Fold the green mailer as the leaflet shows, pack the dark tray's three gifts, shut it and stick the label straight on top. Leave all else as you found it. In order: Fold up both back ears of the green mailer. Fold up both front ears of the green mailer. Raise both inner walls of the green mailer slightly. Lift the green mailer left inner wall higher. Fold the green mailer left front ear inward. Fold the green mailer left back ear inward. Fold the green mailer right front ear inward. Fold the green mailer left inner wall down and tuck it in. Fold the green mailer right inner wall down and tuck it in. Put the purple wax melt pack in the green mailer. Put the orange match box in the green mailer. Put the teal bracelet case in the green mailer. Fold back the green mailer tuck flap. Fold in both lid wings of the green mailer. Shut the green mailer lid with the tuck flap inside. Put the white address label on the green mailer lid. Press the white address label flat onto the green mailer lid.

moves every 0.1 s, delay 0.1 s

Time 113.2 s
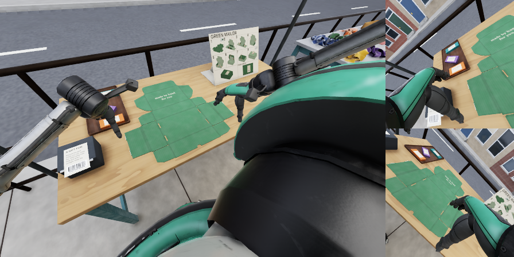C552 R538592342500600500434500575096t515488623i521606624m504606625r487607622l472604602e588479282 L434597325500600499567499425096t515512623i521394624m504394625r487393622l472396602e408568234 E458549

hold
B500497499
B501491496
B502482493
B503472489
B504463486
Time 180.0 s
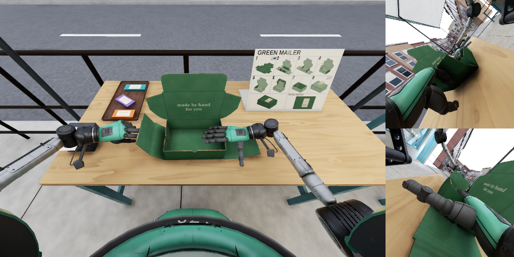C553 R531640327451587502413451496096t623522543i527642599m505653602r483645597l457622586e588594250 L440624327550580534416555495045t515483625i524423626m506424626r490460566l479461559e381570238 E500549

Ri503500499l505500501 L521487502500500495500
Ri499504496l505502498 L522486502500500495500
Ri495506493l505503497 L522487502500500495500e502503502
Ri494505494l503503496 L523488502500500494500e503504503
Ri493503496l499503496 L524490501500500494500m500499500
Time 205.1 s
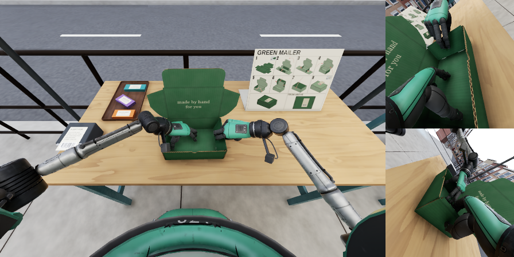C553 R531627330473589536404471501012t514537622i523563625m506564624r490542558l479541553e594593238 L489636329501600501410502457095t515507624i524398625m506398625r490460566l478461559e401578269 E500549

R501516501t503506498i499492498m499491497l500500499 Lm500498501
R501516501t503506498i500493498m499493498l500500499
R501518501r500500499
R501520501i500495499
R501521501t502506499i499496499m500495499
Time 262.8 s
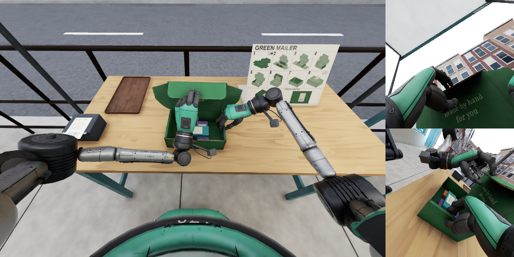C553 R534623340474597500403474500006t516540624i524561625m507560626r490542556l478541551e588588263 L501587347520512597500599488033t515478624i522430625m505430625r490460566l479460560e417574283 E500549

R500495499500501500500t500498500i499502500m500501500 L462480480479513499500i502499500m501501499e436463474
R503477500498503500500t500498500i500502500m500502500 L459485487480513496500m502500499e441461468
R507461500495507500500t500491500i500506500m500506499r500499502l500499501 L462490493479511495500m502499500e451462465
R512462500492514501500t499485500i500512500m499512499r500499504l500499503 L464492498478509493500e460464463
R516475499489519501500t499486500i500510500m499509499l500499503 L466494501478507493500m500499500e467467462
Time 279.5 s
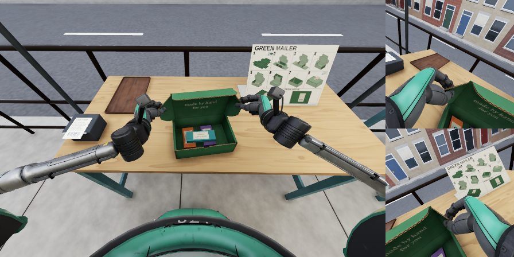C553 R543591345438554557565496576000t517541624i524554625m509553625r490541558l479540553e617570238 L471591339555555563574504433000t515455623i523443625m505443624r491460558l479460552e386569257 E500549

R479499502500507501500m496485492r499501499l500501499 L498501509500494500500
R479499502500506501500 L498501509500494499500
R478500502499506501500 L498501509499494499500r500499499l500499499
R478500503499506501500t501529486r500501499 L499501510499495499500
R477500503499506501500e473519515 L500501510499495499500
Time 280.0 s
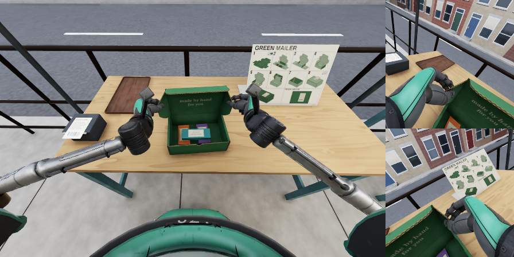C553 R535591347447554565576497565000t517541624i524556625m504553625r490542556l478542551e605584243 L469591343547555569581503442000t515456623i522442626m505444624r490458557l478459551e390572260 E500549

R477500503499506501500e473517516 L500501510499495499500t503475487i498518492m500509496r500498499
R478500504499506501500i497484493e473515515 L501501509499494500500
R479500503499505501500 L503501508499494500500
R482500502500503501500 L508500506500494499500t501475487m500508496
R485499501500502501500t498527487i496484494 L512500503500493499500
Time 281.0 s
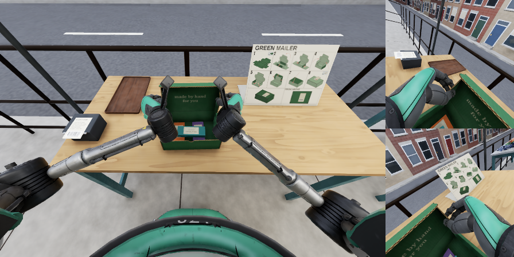C553 R525590349464556575589497545000t518543624i524560626m503554626r490543556l478542551e583595254 L471591349525556579595502469000t518455623i524438626m506442624r490457556l478458551e406581270 E500549

R489500500 L512500501e513507501
Rt501528486i497481492m502484491
hold
Lt499477487i496522492
R492503495502496502500 L508502495502504499500
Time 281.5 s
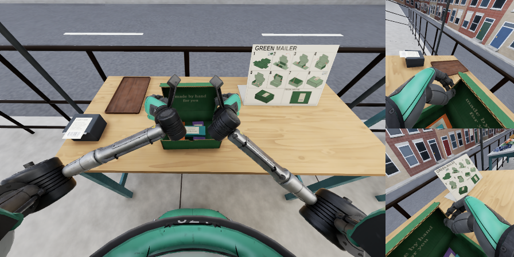C553 R524590350466556576591498542000t519544623i522561626m502556626r490543556l478542551e580596255 L472591349521556580596502474000t520454622i525437626m507441625r490457556l478458551e412584271 E500549

R492507487505496501500t499526486 L507507487505504499500e498511485
R492512481507496501500 L507512481507504499500e498517475
R492515479508496501500 L507515479508504499500e498518471
R492517480508495502500 L506518481508504499500e498515471
R493518482507495501500 L505520482508504499500e498514471
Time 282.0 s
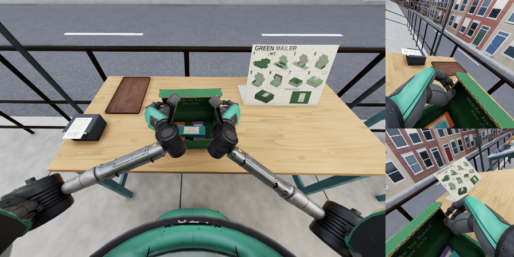C553 R524594343466547582591492542000t519544623i523562626m502555626r490543556l478542551e584597249 L472595342521547586596505474001t520454622i524437627m508441625r490457556l478458551e411589264 E500549

R493520483507496501500 L505522484507504499500e499513471
R493521485507496501500 L505524485507503499500e501512472
R492523486507496501500 L505525487507503500500e501509476
R493523488507496501500 L504526489507503500500
R493524490507496500500t498525487m503484491 L504527491507503500500t498477488
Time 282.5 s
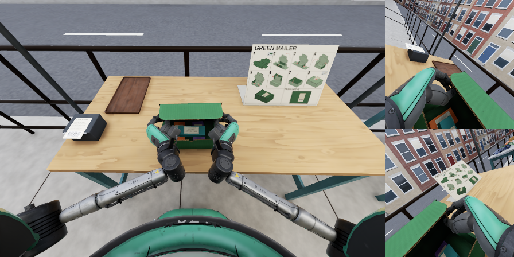C553 R523603335466534588590486540000t519544623i524564627m502555626r490543556l478542551e588597240 L473604334522533592596509474000t521454622i524437627m508442624r490457556l478458551e411595250 E500549

R493524491507496500500 L503528492507503499500
R495517494504495500500 L503521496504504500500
R497505499499494500500 L501508500499505501500
R498494504495493499500 L500497504495505501500
R499491506494493499500e513492507 L499493506494505501500
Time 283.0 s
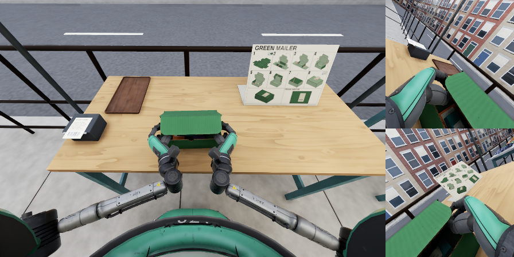C553 R523610332464527589589483542000t519544623i524563627m502554625r490543556l478542551e589597236 L472611332524526594595512472000t521454623i524437626m507443624r490457556l478458551e410596245 E500549

R499492504495494499500i497476491 L500495505495505501500
R497496502 L501498503
Lt497476488m498511495
Ri495479492m502486493
hold
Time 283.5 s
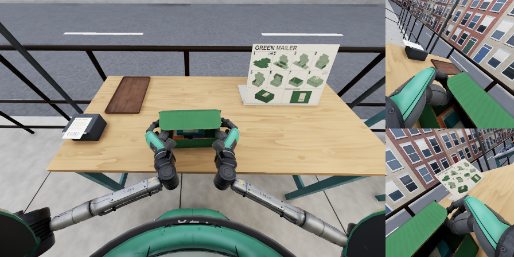C553 R524607333462533586588484545000t520543624i527562626m503553625r490543556l478542551e592595237 L471608333526530592594511469000t521455623i524437626m506443624r490457556l478458551e407594246 E500549

Rt495527486i493478492m501486493
hold
Rt494529485i495482493 Lt496476487m500509496
hold
Rt497522490i498488495m497489494 Lt497481491i498517495m500507497
Rt498508497i499496498m499496498 Lt498494498i499506499m500502499
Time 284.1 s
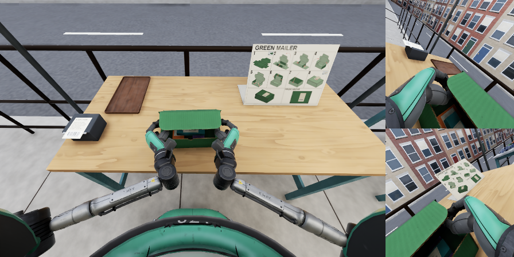C553 R524608333462533586588483545000t522541624i523559626m509554625r490543556l478542551e592595237 L471608333526530592594511469000t521455623i524437627m506443624r490457556l478458551e408594246 E500549

Rt500499500i500501500m500501500 Lt500501500i499500500m499500500
Rt500498500m501501500 Lt500501500i499499500m500499500
Rt500498500i500501500m501502500 Lt499502500i500499500m500498500
Rt499498500i500501500m501502500 Lt499502500i500499499m500497500
Rt498494500i499504499m500507500r500499501l500499501 Lt499508500i500497498m500494500r500501501l500501501
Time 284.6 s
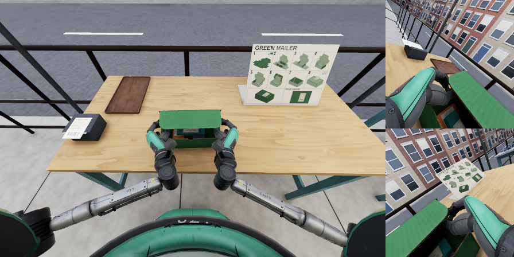C553 R523607333460533586587484547006t523539624i523562626m509556626r490543556l478542551e592595237 L472609333528531591594511468004t521456623i524433627m506442624r490457556l478458551e408594246 E500549

Rt495488500i500509499m500511500r500497503l500498504 Lt497513501i499496498m500491501r500501502
Rt495484500i500515498m498515500r500498506l500499503 Lt496513501i499497498r500502506l501502505
Rt495482500i500520498m499514500l501499505 Lt496509501m500497501r500501504l501501504
Rt497482500i499523497m498517500r500500503 Li500502499r500502507l500500505
Rt498485500i499521498m499514500r500500502l501499504 Lt498502500l500501504
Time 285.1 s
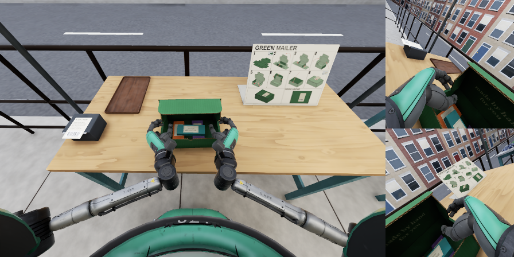C553 R523607333459532585586484548038t517522625i523579625m508572626r490540561l478540555e593594237 L472609333528531591594511467025t517470624i523428625m506433625r490459560l479460555e407594246 E500549

Ri500505501r500500502 Li500503500r500501504l501501504
Ri501494502r500500502 Lt499501500i500504500r500500502
Ri501490502r500500502l500500501 Li500504500
Rr500500502 Li500504500
R503498498500499500500 L499499498499501500500
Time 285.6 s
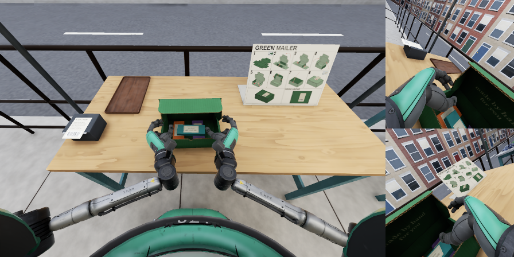C553 R523607333459532585586484548065t515508625i523589625m507586625r490540564l479539559e593594237 L472609333528531591594511467026t515472624i524430625m506433625r490460566l479461559e407594246 E500549

R514494491498495498500i500499500 L490494489498505502500
R525489484496490496500 L480489481497511504500
R530488490494485495500 L475487486495516506500e448458491
R530490501493482494500 L474489497494519507500
R529492510492480493500 L474491506493521508500
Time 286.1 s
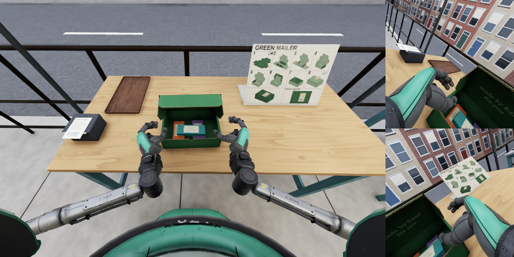C553 R531604329450539577579483559064t515507625i523586625m507586625r490540566l479539559e607583234 L466606327539537585588513454025t515473624i524433625m506433625r490460566l479461559e393584242 E500549

R528492512492479492500 L474493508492522508500
R524489512491480491500 L475492508493522508500
R519485511491481489500 L476492508493521508500
R511480510491483487500 L480494510494520510500
R504477510491485486500 L484496513495520512500
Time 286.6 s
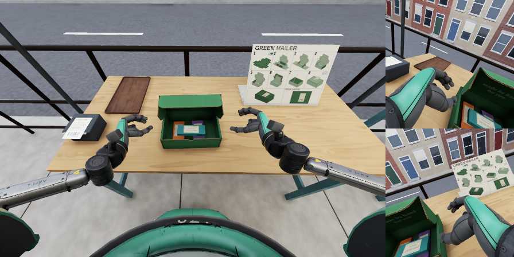C553 R543600333434557549550484585064t515507625i523586625m507586625r490540566l479539559e624552237 L454602330560553560562516423025t515473624i524433625m506433625r490460566l479461559e374554239 E500549

R497475510491486485500 L489497516497520513500
R493473510492486484500 L492499518498519514500
R490472509492486483500 L495500520499518515500
R488473508491486483500 L496500520499518516500
R487475507491486484500 L497500519499517515500
